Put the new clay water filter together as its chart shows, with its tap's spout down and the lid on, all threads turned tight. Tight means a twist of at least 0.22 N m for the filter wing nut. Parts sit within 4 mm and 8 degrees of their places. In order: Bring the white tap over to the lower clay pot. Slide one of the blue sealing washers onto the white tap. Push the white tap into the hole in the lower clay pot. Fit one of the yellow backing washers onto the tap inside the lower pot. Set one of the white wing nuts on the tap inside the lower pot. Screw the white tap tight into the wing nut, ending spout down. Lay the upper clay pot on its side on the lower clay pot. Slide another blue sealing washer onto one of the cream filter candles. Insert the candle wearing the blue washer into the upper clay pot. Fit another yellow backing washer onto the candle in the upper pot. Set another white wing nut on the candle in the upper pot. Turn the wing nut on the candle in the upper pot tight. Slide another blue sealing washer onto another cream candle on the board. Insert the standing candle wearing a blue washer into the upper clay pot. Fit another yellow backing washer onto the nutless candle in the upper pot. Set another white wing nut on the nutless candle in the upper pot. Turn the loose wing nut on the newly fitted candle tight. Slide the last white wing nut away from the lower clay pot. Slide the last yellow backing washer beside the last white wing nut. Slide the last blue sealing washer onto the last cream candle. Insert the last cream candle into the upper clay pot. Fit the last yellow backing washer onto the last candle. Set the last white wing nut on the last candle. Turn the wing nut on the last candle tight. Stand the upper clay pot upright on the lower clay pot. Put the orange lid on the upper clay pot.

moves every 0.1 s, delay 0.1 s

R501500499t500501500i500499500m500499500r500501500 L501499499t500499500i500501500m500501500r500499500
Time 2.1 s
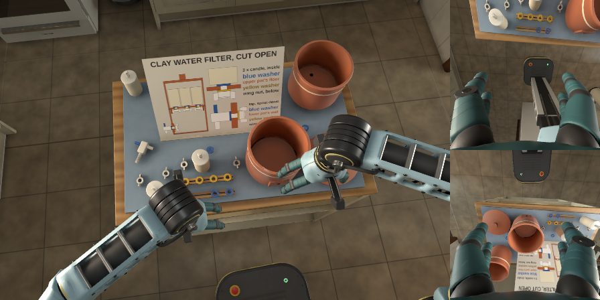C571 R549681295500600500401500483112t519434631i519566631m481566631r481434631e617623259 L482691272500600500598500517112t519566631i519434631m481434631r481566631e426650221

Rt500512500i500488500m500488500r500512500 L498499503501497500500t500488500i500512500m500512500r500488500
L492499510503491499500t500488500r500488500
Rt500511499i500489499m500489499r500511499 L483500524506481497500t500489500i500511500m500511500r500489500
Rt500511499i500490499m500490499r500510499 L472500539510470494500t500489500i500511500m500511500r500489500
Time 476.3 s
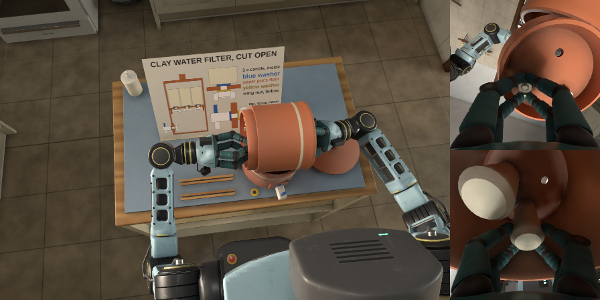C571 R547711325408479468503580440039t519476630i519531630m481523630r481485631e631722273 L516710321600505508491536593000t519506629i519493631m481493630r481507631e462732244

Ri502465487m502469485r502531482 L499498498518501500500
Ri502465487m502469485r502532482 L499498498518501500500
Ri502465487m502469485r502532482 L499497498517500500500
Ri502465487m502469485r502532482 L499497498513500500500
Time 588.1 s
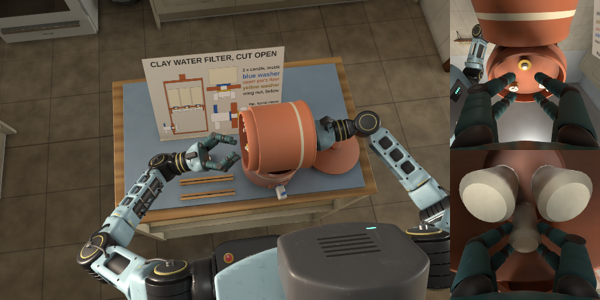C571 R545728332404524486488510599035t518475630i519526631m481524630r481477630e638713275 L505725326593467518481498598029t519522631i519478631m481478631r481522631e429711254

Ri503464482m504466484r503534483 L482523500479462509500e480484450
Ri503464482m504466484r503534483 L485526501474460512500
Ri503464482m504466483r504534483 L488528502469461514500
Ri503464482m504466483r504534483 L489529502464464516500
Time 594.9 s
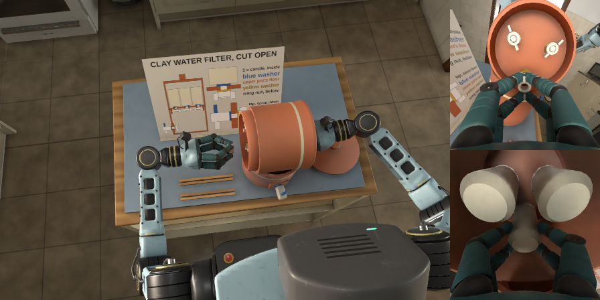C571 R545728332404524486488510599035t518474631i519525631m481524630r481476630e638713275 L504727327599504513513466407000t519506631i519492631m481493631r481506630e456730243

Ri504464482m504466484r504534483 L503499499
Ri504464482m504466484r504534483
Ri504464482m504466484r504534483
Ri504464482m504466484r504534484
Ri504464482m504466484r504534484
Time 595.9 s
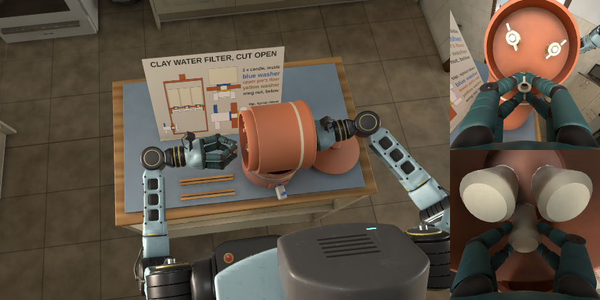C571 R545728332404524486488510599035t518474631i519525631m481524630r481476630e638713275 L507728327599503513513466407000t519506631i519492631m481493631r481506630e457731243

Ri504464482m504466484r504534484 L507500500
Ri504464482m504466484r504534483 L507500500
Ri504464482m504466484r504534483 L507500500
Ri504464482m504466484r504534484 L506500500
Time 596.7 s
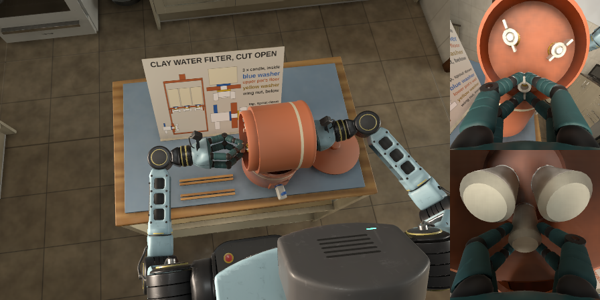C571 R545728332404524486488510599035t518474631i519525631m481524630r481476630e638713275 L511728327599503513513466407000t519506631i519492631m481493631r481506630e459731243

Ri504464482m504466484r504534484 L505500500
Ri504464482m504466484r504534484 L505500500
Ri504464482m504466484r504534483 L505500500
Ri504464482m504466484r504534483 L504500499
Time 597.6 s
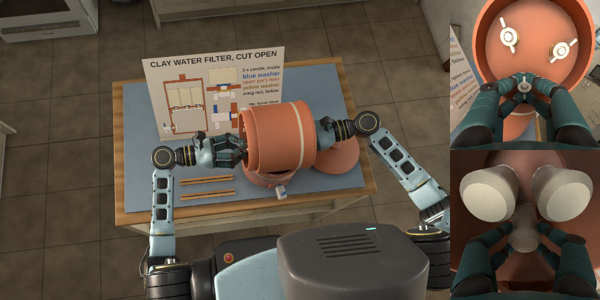C571 R545728332404524486488510599035t518474631i519525631m481524630r481476630e638713275 L513728327599503513514466407000t519506631i519492631m481493631r481506630e460732243

Ri504464482m504466484r504534483 L500500499
Ri504464482m504466484r504534483
Ri504464482m504466484r504534483
Ri504464482m504466484r504534483
Ri504464482m504466484r504534483 L501500499511501502500
Ri504464482m504466484r504534483 L501500499533502505500
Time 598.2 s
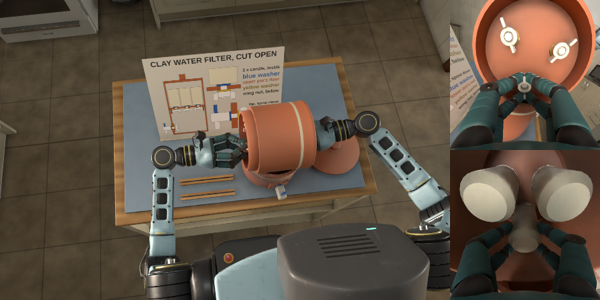C571 R545728332404524486488510599035t518474631i519525631m481524630r481476630e638713275 L513728328599503513513466407000t518506631i519492631m481493631r481507630e460732244

Ri504464482m504466484r504534483 L501500499555502508500
Ri504464482m504466484r504534483 L501500499570503510500
Ri504464482m504466484r504534483 L501500499576503511500
Ri504464482m504466484r504534483 L501500499578503511500
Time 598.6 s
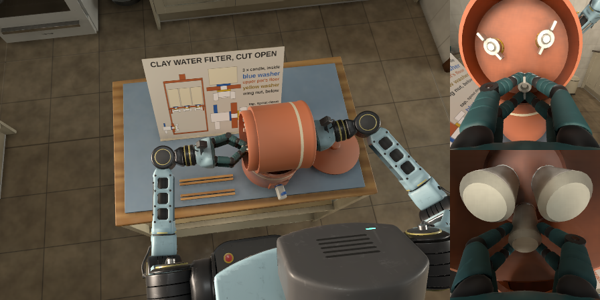C571 R545728332404524486488510599035t518474631i519525631m481524630r481476630e638713275 L513728328599503513513512402000t518506631i519492631m481493631r481507630e462732244

Ri504464482m504466484r504534484 L500500499567503509500
Ri504464482m504466484r504534484 L497499499545502506500
Ri504464482m504466484r504534483 L496499499
Ri504464482m504466484r504534483
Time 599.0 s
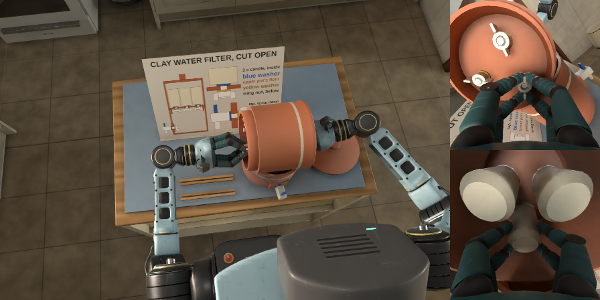C571 R545728332404524485487510599035t518474631i519525631m481524630r481476630e638713275 L513728328599502512506577436000t518506631i519492631m481493631r481507630e464732244

Ri504464482m504466484r504534483
Ri504464482m504466484r504534483
Ri504464482m504466484r504534483
Ri504464482m504466484r504534483
Ri504464482m504466484r504534483 L499499499500500500500
Ri504464482m504466484r504534483
Ri504464482m504466484r504534483
Ri504464482m504466484r504534484
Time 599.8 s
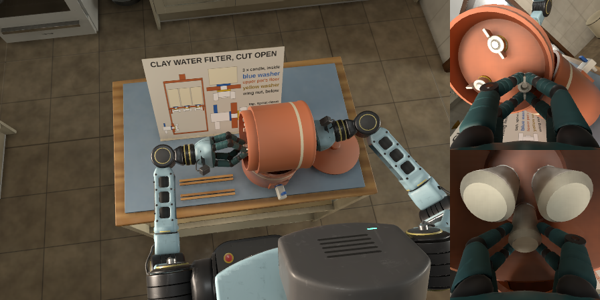C571 R545728332404524485488510599035t518474631i519525631m481524630r481476630e638713275 L513728328599503512505581442000t518506631i519492631m481493631r481507630e464732245

Ri504464482m504466484r504534484 Lt500483491i500529481m500526483r500474484
Ri504464482m504466484r504534483 Lt500492497i500514493m500513494r500488494
Ri504464482m504466484r504534483 Lt500501500i500499500m500499500r500501500
Ri504464482m504466484r504534483 Lt500502500i500497500m500497500r500502500
Ri504464482m504466484r504534483 L499500498t500504500i500496500m500496500r500504500
Ri504464482m504466484r504534483 Lt500504499i500496499m500496499r500504499
Ri504464482m504466484r504534483 Lm500498500
Ri504464482m504466484r504534483 Li500499500
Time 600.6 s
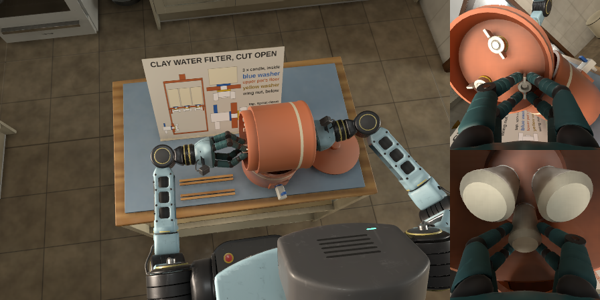C571 R545728332404524485488510599035t518474631i519525631m481524630r481476630e638713275 L513728328599503512505581442006t519511631i519488631m481489631r481510630e464732245

Ri504464482m504466484r504534483 Lr500503501
Ri504464482m504466484r504534483 L496500499r500504501
Ri504464482m504466484r504534483 L491500498498500501500
Ri504464482m504466484r504534483 L488501496491499504500
Ri504464482m504466484r504534483 L487503494481499507500r500503501
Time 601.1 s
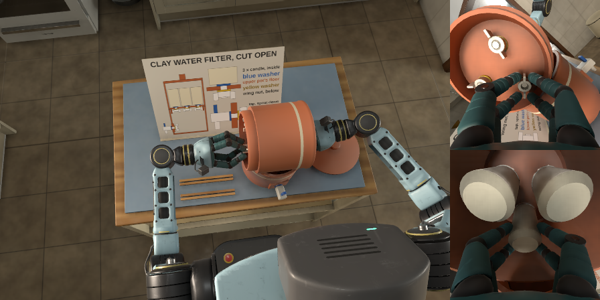C571 R545728332404524486488510599035t518474631i519525631m481524630r481476630e638713275 L512728328599503512505581442009t519512631i519487631m481488631r481512630e463732245

Ri504464482m504466484r504534483 L490505491470497511500r500501501
Ri504464482m504466484r504534483 L492506490462496514500t500501501r500499501
Rt499524491i504464482m504466484r504534483 L495507490457493516500
Ri504464482m504466484r504534483 L495507490455491516500r500499500
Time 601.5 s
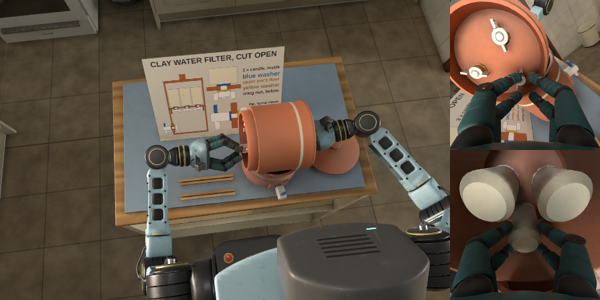C571 R545728332404524486488510599035t518474631i519525631m481524630r481476630e638713275 L509730325598517512499562422009t519512631i519487631m481488631r481514631e458731243

R500500499i504464482m504466484r504534484 L496507490455488517500m500499500
Rt499523492i504464482m504466484r504534484 L496508489456486517500
Ri504464482m504466484r504534484 L497506490462486516500
Ri504464482m504466484r504534484 L497505492470487513500
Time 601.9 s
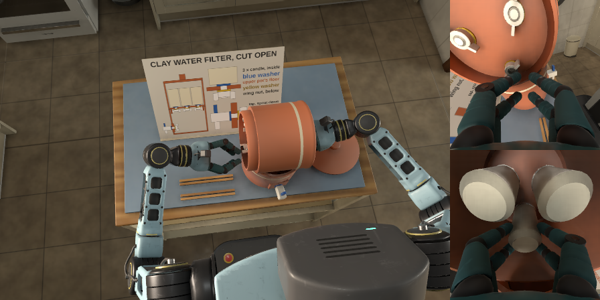C571 R545728332404524486488510599035t518475631i519526631m481524630r481476630e638713275 L507733323591540508501517402011t519513632i519487631m481487631r481513631e451728243

Ri504464482m504466484r504534484 L499503495481491509500
Ri504464482m504466484r504534484
Ri504464482m504466484r504534484 L500500498496498502500
Ri504464482m504466484r504534484
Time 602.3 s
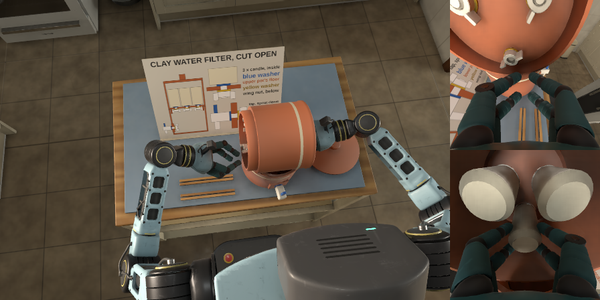C571 R545729332404524486488510599035t518474631i519526631m481524630r481476630e638713275 L507735321585553506513491401010t519513632i519487631m481487631r481513631e448727245

Ri504464482m504466484r504534484
Ri504464482m504466484r504534484
Ri504464482m504466484r504534484 L500500499t500494500i500506500m500505500r500495500
Ri504464482m504466484r504534484 L503500499
Ri504464482m504466484r504534484 L505500500t500494500i500506500r500495500
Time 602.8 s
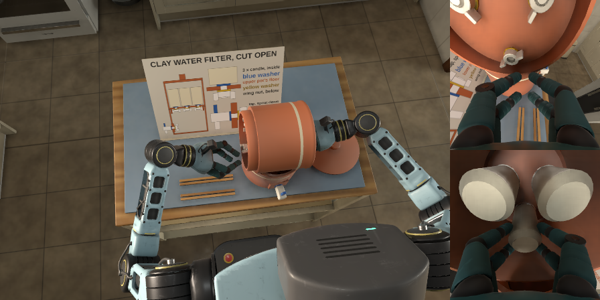C571 R545729332404524486488510599035t518474631i519526631m481524630r481476630e638713275 L507735321585553506513490401008t519512632i519488631m481488631r481512631e448727245

Ri504464482m504466484r504534484 L507500500t500495499i500505499m500505500r500495500
Ri504464482m504466484r504534484 L507500500m500505500r500495500
Ri504464482m504466484r504534484 L507500500t500496499i500505498m500503499r500497499
Ri504464482m504466484r504534484 L505500502t500495498i500507497m500504497r500495497
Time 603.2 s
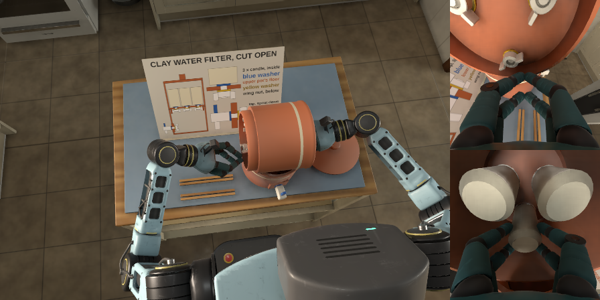C571 R545729332404524486488510599035t518474631i519526631m481524630r481476630e638713275 L509735321585553506513490401000t519506631i519493632m481493631r481507631e448727245

Ri504464482m504466484r504534484 L503502503t500492497i500512495m500509495r500490495
Ri504464482m504466484r504534484 L502503505t500486493i500523488m500520489r500480489e506502506
Ri504464482m504466484r504534484 L501504506t500479487i500532479m500529481r500471480
Ri504464482m504466484r504534484 L500504506t500486492i500523486m500521488r500479488
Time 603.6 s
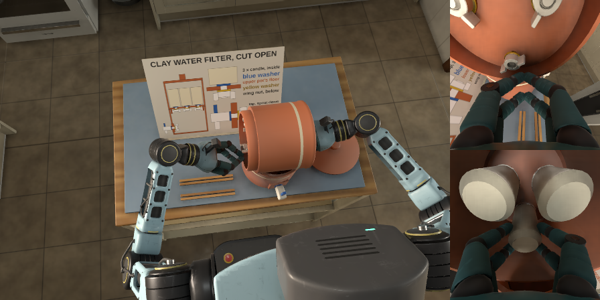C571 R545729332404524486488510599035t518474631i519526631m481524630r481476630e638713275 L510735322585553506513490401000t519504631i519493631m481494630r481505630e449727246

Ri504464482m504466484r504534484 L499504506t500493496i500513493m500511495r500489494
Ri504464482m504466484r504534484 L499503506t500500499i500504498m500501499r500499499
Ri504464482m504466484r504534484 L498502506i500503498m500501499
Ri504464482m504466484r504534484 L499502507t499499499
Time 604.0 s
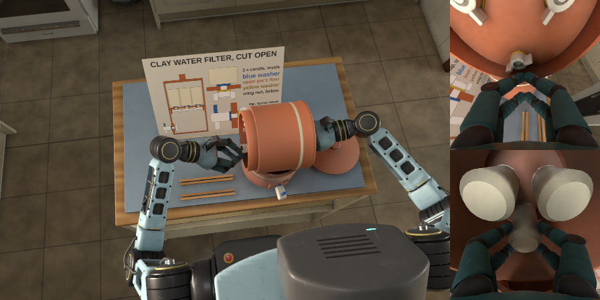C571 R545728332404524486488510599035t518475631i519526631m481524630r481476630e638713275 L510736324585553506513490401000t519505630i519493631m481494630r481506631e450727248

Ri504464482m504466484r504534484 L499502507t499494497i500509495m500508496r500492495
Ri504464482m504466484r504534484 L499501507i500510494m500509495r500491495
Ri504464482m504466484r504534484 L498501507t500486492i500521487m500520488r500480488
Ri504464482m504466484r504534484 L498500507t500480488i500528481m500527482r500473482
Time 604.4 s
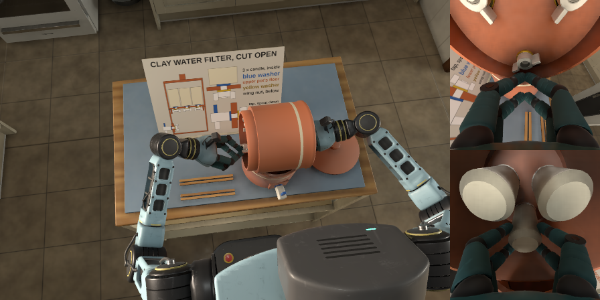C571 R545729332404524486488510599035t518475631i519526631m481524630r481476630e638714275 L509736327585553506513490401000t519506630i519494630m481494630r481505630e451727250

Ri504464482m504466484r504534484 L498499507
Ri504464482m504466484r504534484 L499499507t500481489
Ri504464482m504466484r504534484 L499499507i500528482r500473482
Ri504464482m504466484r504534484 L499498506t500480489m500527483
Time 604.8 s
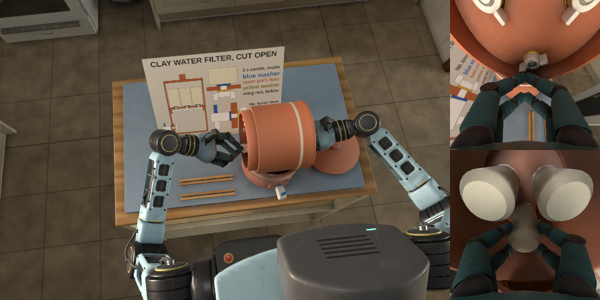C571 R545729332404524486488510599035t518475631i519526631m481524630r481476630e638714275 L509736329585553506513490401000t519505629i519495629m481495629r481505629e451727253

Ri504464482m504466484r504534484 L499498506
Ri504464482m504466484r504534484 L499496506t500482490i500526483m500525484r500475484
Ri504464482m504466484r504534484 L499495505t500485492i500523486m500521487r500479487
Ri504464482m504466484r504534484 L500493504t500484492i500524486r500478487
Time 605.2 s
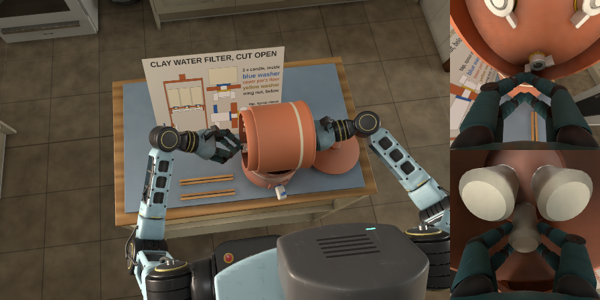C571 R545729332404524486488510599035t518474631i519526631m481524630r481476630e638714275 L509736331585553506513490401000t519505630i519495630m481495629r481505629e451726255

Ri504464482m504466484r504534484 L500493504t500482491i500526484m500524485r500476485
Ri504464482m504466484r504534484 L500493504t500480489i500529481m500527483r500473482
Ri504464482m504466484r504534484 L500493504t500479489r500472482
Ri504464482m504466484r504534484 L500493502
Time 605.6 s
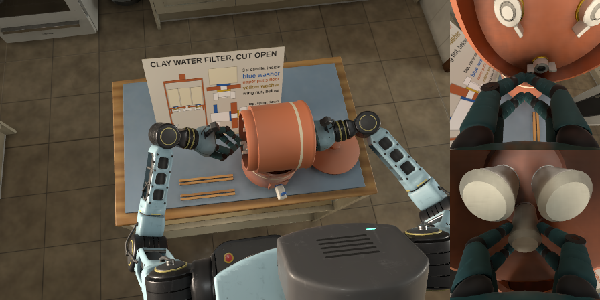C571 R545728332404524486488510599035t518474631i519526631m481524630r481476630e638713274 L508734333585553506513490401000t519505630i519495630m481495629r481505629e451726257

Ri504464482m504466484r504534484 L500492501t500481489i500528482m500526483r500474483
Ri504464482m504466484r504534484 L500491499t500488493i500520489m500517490r500483490
Ri504464482m504466484r504534484 L500491499t500494497i500510495m500508496r500492496
Ri504464482m504466484r504534484 L500491498t500500499i500502498m500500499r500500499
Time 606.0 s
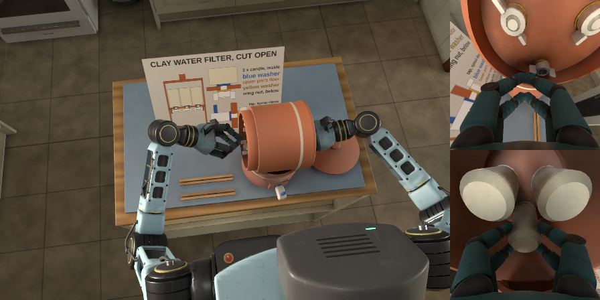C571 R545728332404524486488510599035t518474631i519525631m481524630r481476630e638714274 L508732334585553506513490401000t518504630i519494630m481494630r481505630e451725258

Ri504464482m504466484r504534484 L501492498r500500499
Ri504464482m504466484r504534484 L501492497
Ri504464482m504466484r504534484 L501493495t500495497i500509495m500507496r500493496
Ri504464482m504466484r504534484 L501493494t501488493i500520488m500518489r500482489
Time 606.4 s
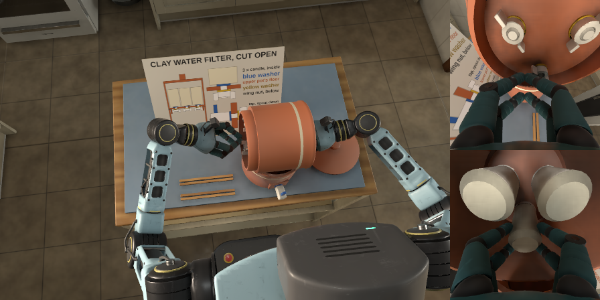C571 R545728332404524486488510599035t518474631i519525631m481524630r481476630e638714274 L509729334585553506513490401000t518506630i519493630m481493630r481507630e451725258

Ri504464482m504466484r504534484 L501494493m500518489r500482489
Ri504464482m504466484r504534484 L501494493t501495497i500510495m500508496r500492496
Ri504464482m504466484r504534484 L501494493t500505502i500496502m500495503r500505503
R499499499i504464482m504466484r504534484 L502495493t500505502m500494503
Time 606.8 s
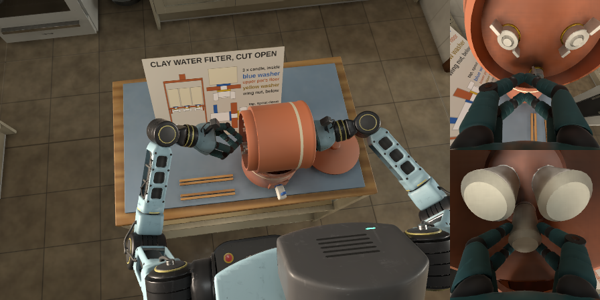C571 R545728332404524485487510599035t518474631i519525631m481524630r481476630e638714274 L509728332585553506513490401000t518505629i519494629m481494628r481505629e450725258

Ri504464482m504466484r504534484 L502496492t500505502i500496501m500496502
Ri504464482m504466484r504534484 L502497491t500503502i500499501m500499501r500500501
Ri504464482m504466484r504534484 L502498491t500502501i500501500m500501500r500498500
Ri504464482m504466484r504534484 L501498491t500505501i500498500m500498500r500501500
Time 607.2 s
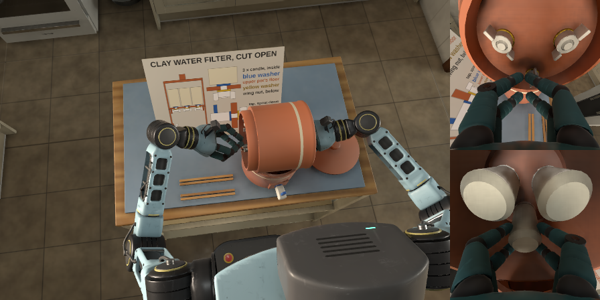C571 R545728332404524485487510599035t518474631i519525631m481524630r481476630e638714275 L509726330585553506513490401001t518507630i519490631m481490631r481509631e450725256

Ri504464482m504466484r504534484 L501499491t501496498i500510495m500510495r500489494
Ri504464482m504466484r504534484 L501499491t501489494i500521488m500522488r500478487
Ri504464482m504466484r504534484 L501499490t500484490i500528482m500528482r500472481
Ri504464482m504466484r504534484 L501499491t500490494i500519488m500519488r500481488
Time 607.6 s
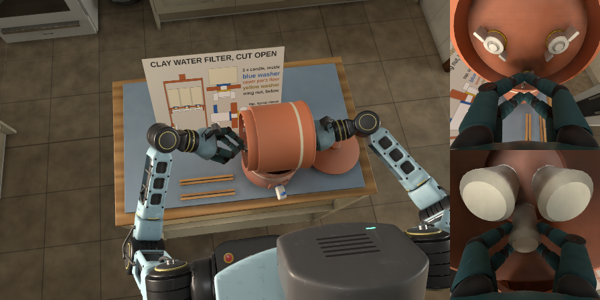C571 R545728332404524485487510599035t518474631i519525631m481524630r481476630e638713275 L510726328585553506513490401000t519505629i519493629m481493629r481504629e450726255

Ri504464482m504466484r504534484 L501499491t500497499i500510495m500510495r500490495
Ri504464482m504466484r504534484 L501500491t500504502i500500499m500499500r500501500
Ri504464482m504466484r504534484 L502500490t500505502i500498500m500498500r500502500
Ri504464482m504466484r504534484 L502500490
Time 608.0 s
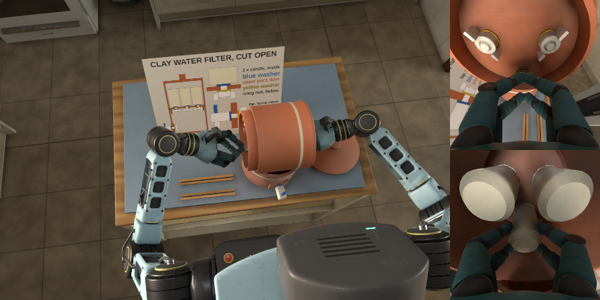C571 R545728332404524485487510599035t518474631i519525631m481524630r481476630e638713275 L510726325585553506513490401000t518505628i519493629m481493629r481505629e449726252

Ri504464482m504466484r504534484 L501501491t500499499i500506497m500506497r500494497
Ri504464482m504466484r504534484 L500503493t500489494i500518490m500517490r500483490
Ri504464482m504466484r504534484 L500504493t500483490i500525484m500525484r500475483
Ri504464482m504466484r504534484 L500504493t500488494i500519489m500519489r500481488
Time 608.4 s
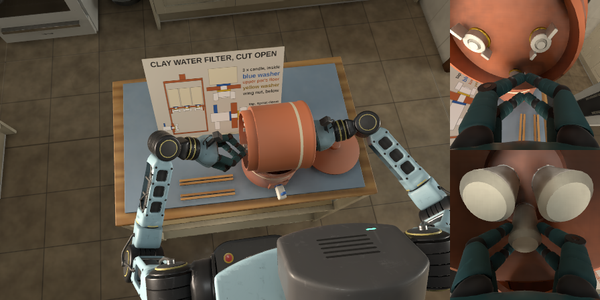C571 R545728332404524485488510599035t518474631i519525631m481524630r481476630e638713275 L510726323585553506513490401000t519506628i519495628m481493628r481505628e449726250

Ri504464482m504466484r504534484 L500504492t500495498i500510495m500510495r500490495
Ri504464482m504466484r504534484 L500505492t500502501i500500501m500500501r500501500
Ri504464482m504466484r504534484 L500506494t500504501i500496501m500496501r500504501
Ri504464482m504466484r504534484 L500506495t500503501i500497501m500497501
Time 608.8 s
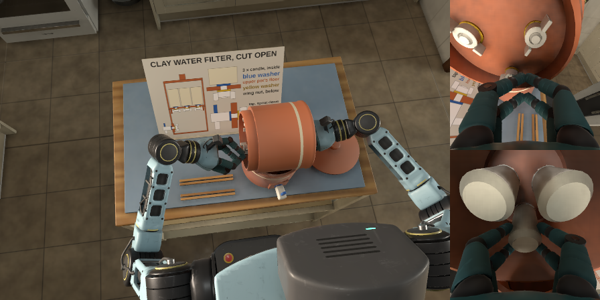C571 R545728332404524485487510599035t518474631i519525631m481524630r481476630e638713275 L510727321585553506513490401000t519507629i519494628m481493628r481505628e449727248

Ri504464482m504466484r504534484 L500507497t500498499i500503498m500503498r500497498
Ri504464482m504466484r504534484 L500508497t500489495i500515492m500516491r500484491
Ri504464482m504466484r504534484 L500508497t500483491i500524485m500525485r500475485
Ri504464482m504466484r504534484 L500507497t500487493i500519489m500520488r500480488
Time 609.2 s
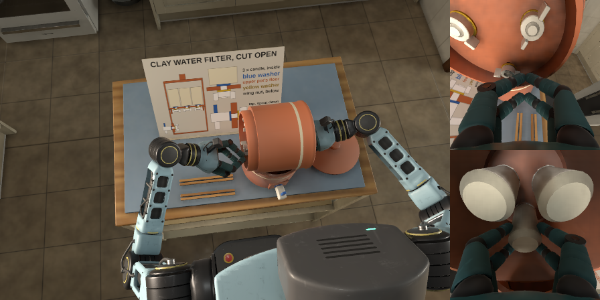C571 R545728332404524486488510599035t518474631i519525631m481524630r481476630e638713275 L510730320585553506513490401000t519507628i519495627m481493628r481505627e449727246

Ri504464482m505466484r504534484 L500507499t500494498i500509496m500510495r500490495
Ri504464482m505466484r505534484 L500507501t500501501i500499501m500501500r500499500
Rt499523491i504464482m505466484r505534483 L500507502t500504502i500495503m500496502r500504502
Ri504464482m505466484r505534483 L500506503t500503501i500495502
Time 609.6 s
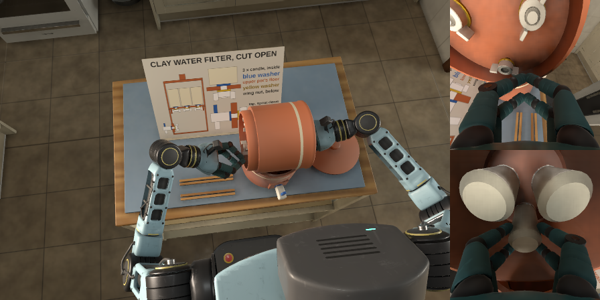C571 R545728332404524486488510599035t518475631i519525631m481524630r481476630e638713275 L510732319585553506513490401000t519508629i519496627m481493628r481505628e449727245

Ri504464482m505466484r505534484 L500506503
R500500499500500500500i504464482m505466484r505534484 L500499499t500495498i500503498m500509496r500491496
R500500500i504464482m505466484r505534484 Lt500488493i500513491m500521488r500479488
Ri504464482m505466484r505534484 L501497498t500485491i500518487m500525484r500475484
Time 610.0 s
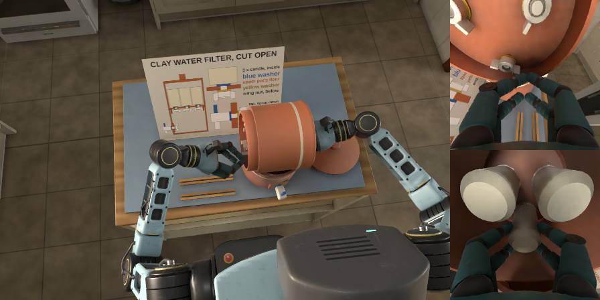C571 R545728332404524486488510599035t518475631i519525631m481524630r481476630e638713275 L510733320585553506513490401000t519509629i519497627m481492629r481506629e449727245

R500499499i504464482m505466484r505534484 Lm500523485r500478484
Ri504464482m505466484r505534484 Lt500487492i500516488m500522486r500479485
Ri504464482m505466484r505534484 Lt500488492m500521485r500480485
Ri504464482m505466484r505534484 Lt500493495i500510492m500515490r500486490
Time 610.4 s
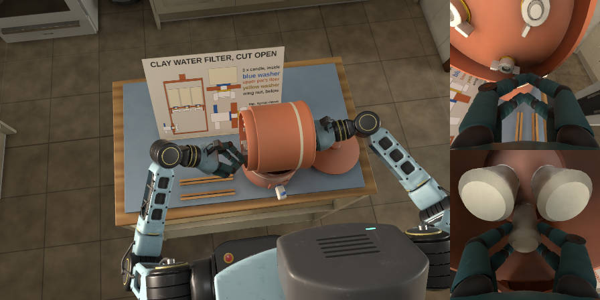C571 R545728332404524486488510599035t518475630i519525631m481524630r481476630e638713275 L510733320585553506513490401000t519507627i519497625m481494628r481504627e449727245

Ri504464482m505466484r505534484 Lt500499500i500501499m500506497r500495497
Ri504464482m505466484r505534484 Lt500505503i500491504m500496502r500504502
Rt499523492i504464482m505466484r505534484 Lt500506503i500491504m500495502r500505502
Ri504464482m505466484r505534484
Ri504464482m505466484r505534484 L500500500t500495498i500503499m500509496r500491496
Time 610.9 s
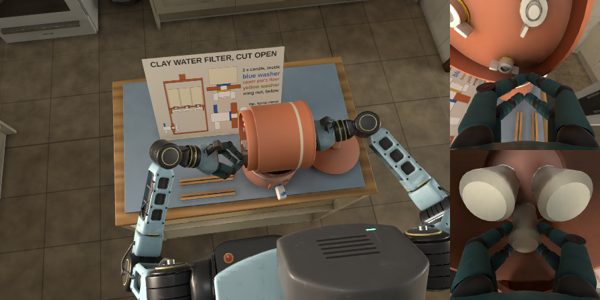C571 R545728332404524486488510599035t518475630i519525631m481524630r481476630e638713275 L510733320585553506513490401000t519510629i519495626m481490629r481508629e449727245

Ri504464482m505466484r505534484 Lt499486493i500514492m500521488r500479487
Ri504464482m505466484r505534484 Lt499483491i500519488m500525485r500475484
Ri504464482m505466484r505534484 Lt500489494i500514492m500519489r500481489
Ri504464482m505466484r505534484 Lt500495498i500505498m500510495r500490495
Ri504464482m505466484r505534484 Lt500502501i500496502m500500501r500500501
Ri505464482m505466484r505534484 Lt500505502i500492504m500496502r500504502
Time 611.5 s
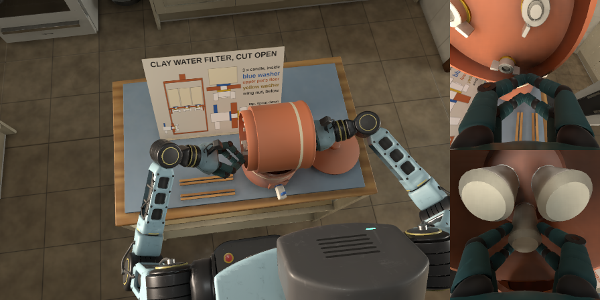C571 R545728332404524486488510599035t518475630i519525631m481524630r481476630e638713275 L510733320585553506513490401000t519507628i519497625m481494627r481504627e449727245

Ri505464482m505466484r505534484 Lt500504502i500492504
Ri505464482m505466484r505534484 Lt500499500i500497502m500502499r500498499
Ri505464482m505466484r505534484 Lt500492496i500508495m500515492r500485491
Ri505464482m505466484r505534484 Lt500485491i500517488m500525484r500475484
